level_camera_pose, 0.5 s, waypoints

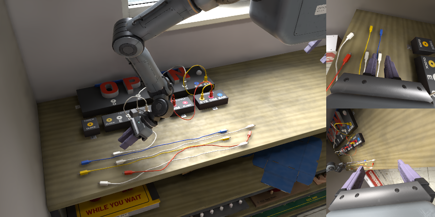R 636 658 1193, -53 85 -5, 84 53 12, 94. L -157 876 897, -73 64 -23, -30 0 95, 25. Base. Camera 897, 0 62 79, 100 0 0
R659664548447585495584553512094 L461719474427564477470500595025 B500500500

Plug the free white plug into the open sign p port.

L455726473428565475468500595018
